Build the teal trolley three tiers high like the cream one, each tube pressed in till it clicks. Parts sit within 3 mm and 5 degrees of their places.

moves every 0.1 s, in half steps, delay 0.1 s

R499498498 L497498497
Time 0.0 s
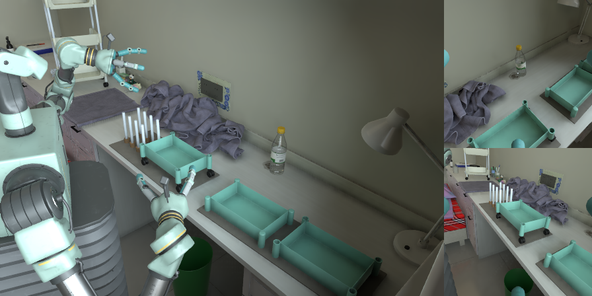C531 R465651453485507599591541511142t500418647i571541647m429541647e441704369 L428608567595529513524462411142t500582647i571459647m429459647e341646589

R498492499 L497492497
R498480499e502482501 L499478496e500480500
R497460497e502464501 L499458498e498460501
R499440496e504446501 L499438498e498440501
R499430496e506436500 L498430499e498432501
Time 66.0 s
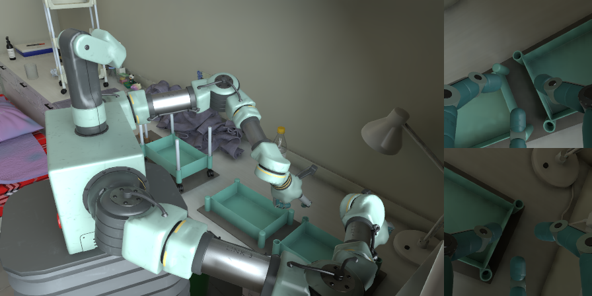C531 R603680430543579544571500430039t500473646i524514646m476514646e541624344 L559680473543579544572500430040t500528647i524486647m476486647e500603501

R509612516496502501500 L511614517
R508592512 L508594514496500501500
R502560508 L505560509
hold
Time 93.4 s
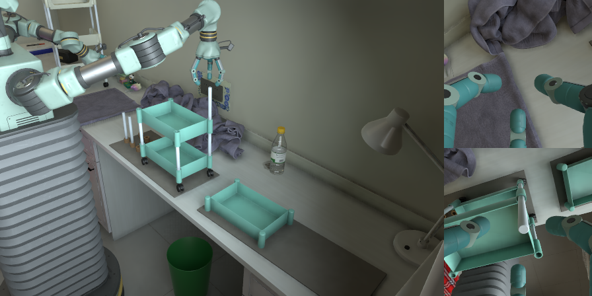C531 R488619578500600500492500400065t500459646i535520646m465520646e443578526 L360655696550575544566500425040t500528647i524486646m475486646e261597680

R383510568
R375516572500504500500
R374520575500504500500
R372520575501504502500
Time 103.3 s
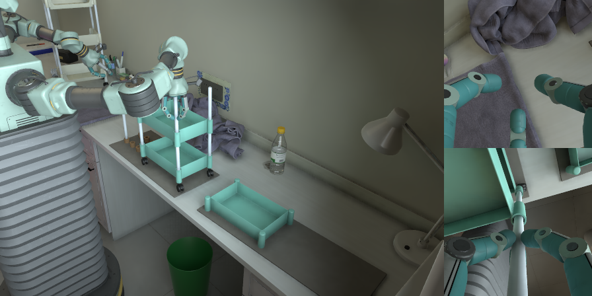C531 R461645550500600501492501400008t500489646i510506646m489506646e444598482 L360655695550575544566500425040t500528647i524486646m475486646e262597680

hold
hold
R499512498501500502500
R501526498
R501538496
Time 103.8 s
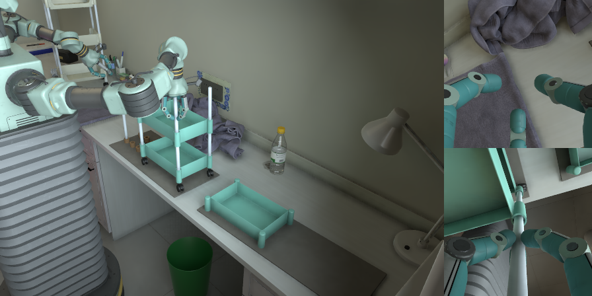C531 R460645550500600501492501400008t500489646i510506646m489506646e444598482 L360655695550575544566500425040t500528647i524486646m475486646e262597680

R499540496
R498538499t499513492i484492490m517491489
R498532499
R499534498t499516491i480490487m520489486
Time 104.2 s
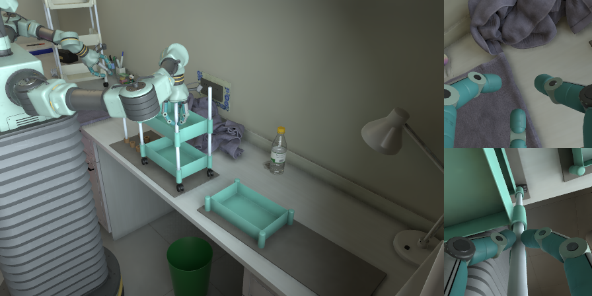C531 R461650550499600502492502400008t500489646i510506646m489506646e444601481 L360655695550575544566500425040t500528647i524486646m475486646e262597680

R501538496t500519489i477486482m524486482
Rt500522486i473484478m527484478
hold
hold
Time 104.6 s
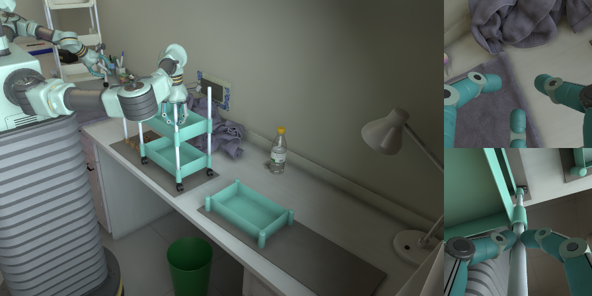C531 R460650551500600502492502400007t500489645i510506645m489506645e444601481 L359655696550574544566500425040t500528647i524486646m475486646e262597680

Rt500522486i473484478m528484478
hold
hold
hold
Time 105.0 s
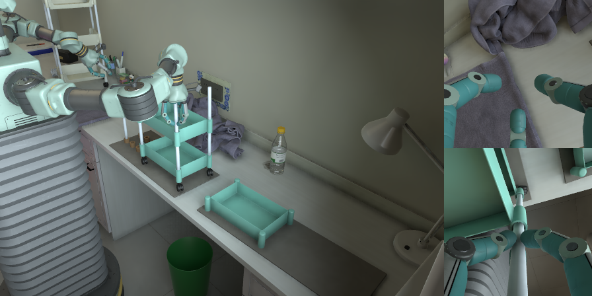C531 R460650551500600502492502400007t500489645i510506645m489506645e444601481 L359655696550575544566500425040t500528647i524486646m475486646e262597680

R500514494t500512494i485491491m515491491
R500494494t500500499i499500500m501500500
R500482494t500499500i501501500m499501500
R500470494t500498500i502501500m498501500
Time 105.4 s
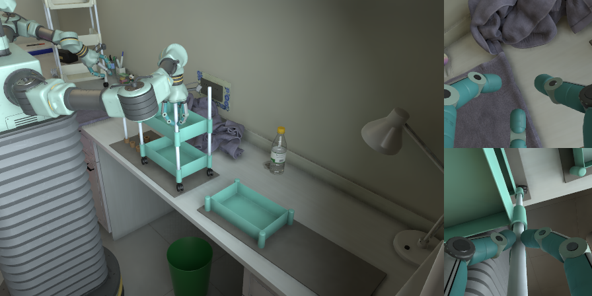C531 R460650550500600502492502400008t500488646i510506646m489506646e444601482 L359655696550575544566500425040t500528647i524486646m475486646e262597680

R496446495t500497499i502502499m497502499
R494420495t500492500i507504500m493504500
R495390497t500482500i515508500m485509500
R496374499t500476501i521512501m480512501
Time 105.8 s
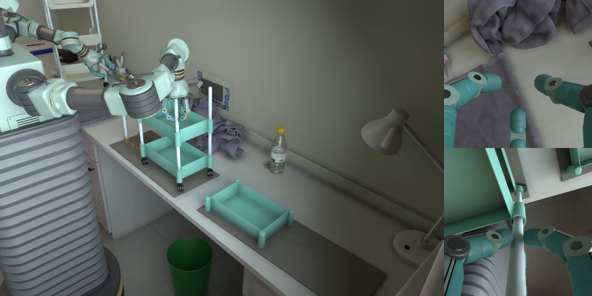C531 R461644550499600501492501400016t500484645i513508646m485508646e444598482 L360655695550575544566500425040t500528647i524486646m475486646e262597680

R498372501t500480501i518510501
R495384504
R485416521m495503500
R472446546m498501500
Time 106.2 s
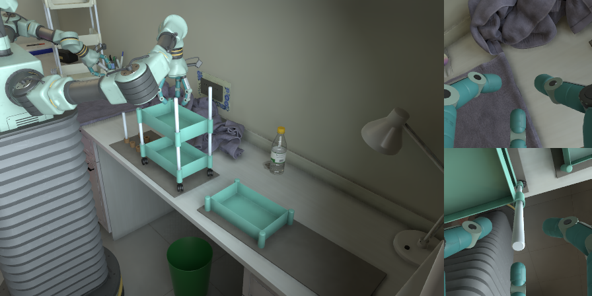C531 R461626550499600501492501400062t500460647i533519647m467519647e443588484 L360655695550575544566500425040t500528647i524486646m475486646e262597680

R456486578500502500500
R443514603500504500500
R435532617
R432540622500504500500e524528616
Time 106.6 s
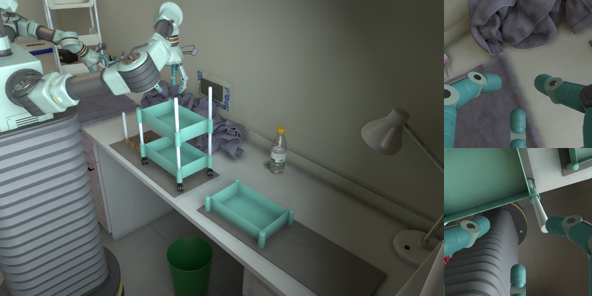C531 R455620559499600501491501400065t500459647i535520647m465520647e444583493 L360654695550575544566500425040t500528647i524486646m475486646e262597680

R430542623500504500500
R430544623500506500500
R430544623
R432542622500504500500
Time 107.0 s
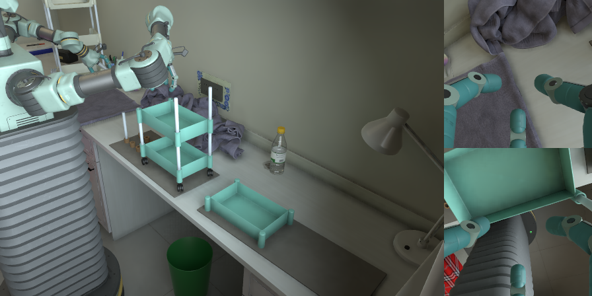C531 R445627579499600501489500401065t500459647i535520647m465520647e447587511 L360655696550575544566500425040t500528647i524486646m475486646e262597680

R432542622502504499500
R432542622502504499500
R432544622502504499500
R432546622500504500500
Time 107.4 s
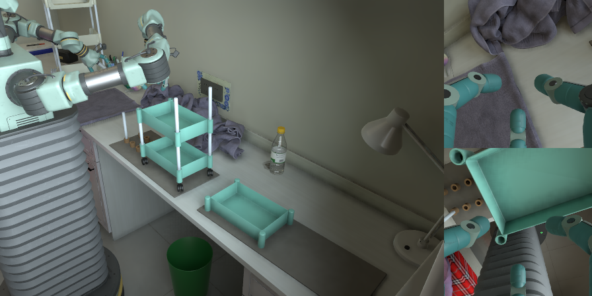C531 R433635601499600500486500401065t500459647i535520647m465520647e445592535 L359655696550575544566500425040t500528647i524486646m475486646e261597680

R433550620500506500500
R435556617e455544622
R437566611502504499500e451552617
R440574607502504499500e446558612
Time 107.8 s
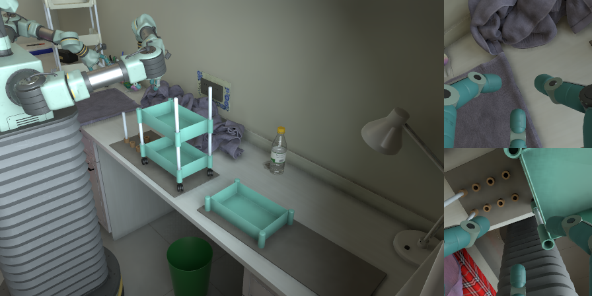C531 R424642618499600500484500401065t500459647i535520647m465520647e440595550 L359655696550575544566500425040t500528647i524486646m475486646e261597680

R442584601502504499500
R445592596500504500500
R446598593502504499500
R448600591502504499500
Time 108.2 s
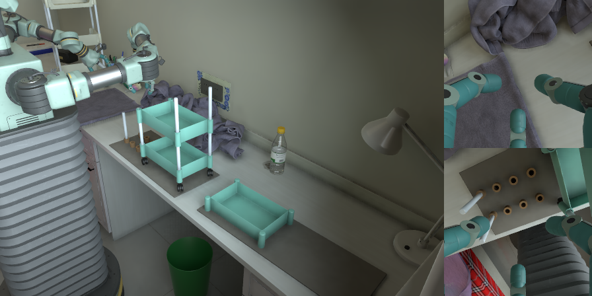C531 R415654635500600500482500402065t500459647i535520647m465520647e431604566 L359655696550575544566500425040t500528647i524486646m475486646e262597680

R450600590502504499500
R451598588502504499500
R454590578500504500500
R461576566
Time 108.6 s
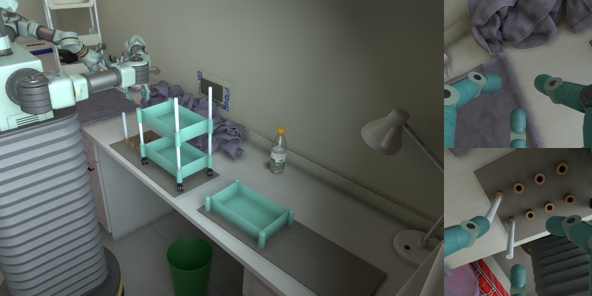C531 R407670649499600500480500402065t500459647i535520647m465520647e419614580 L359655696550575544566500425040t500528647i524486646m475486646e262597680

R475550541
R485524521
R495506504
hold
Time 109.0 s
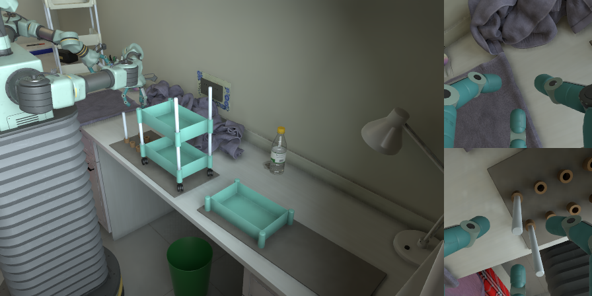C531 R402680658499600499479499402065t500459647i535520647m465520647e408619588 L359655696550575544566500425040t500528647i524486646m475486646e262597680

hold
hold
hold
hold
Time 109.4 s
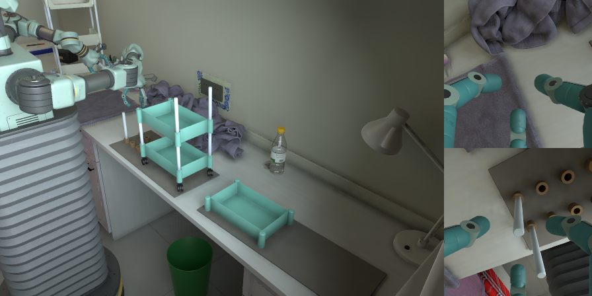C531 R402681658499600500479500402065t500459647i535520647m465520647e408619588 L360655696550575544566500425040t500528647i524486646m475486646e262596680

hold
hold
R502540493502502499500t500505500i496498500m504498500
R502586493t500512500i489494500m510494500
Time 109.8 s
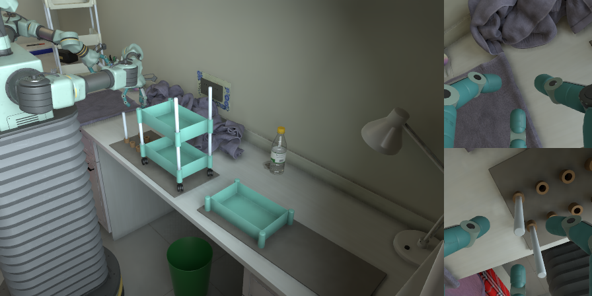C531 R402681658499600500479500402065t500459647i535520647m465520647e408619588 L359655696550575544566500425040t500528647i524486646m475486646e262597680

R502632493t500512500i489494500m510494500
R500646494t500513500i489494500m510494500
R499632496t500513500i489493500m511494500
R498606494t500513500i489493500m511494500
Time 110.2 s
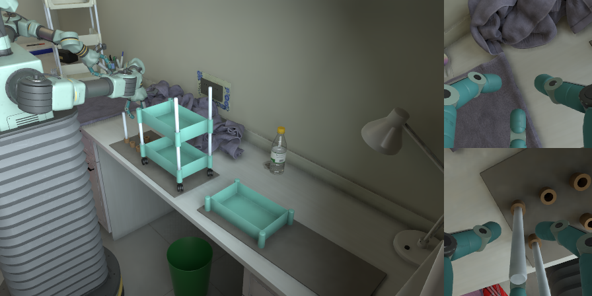C531 R402702658499600500478500402035t500476647i522513647m477513647e404632588 L360655696550575544566500425040t500528647i524486646m475486646e262597680

R498564494t500513500i489493500m511494500
R498528494t500506500i494497500m510494500
R499502496t500505500i494497500m505497500
R498498494t500502499i497499499m502499499
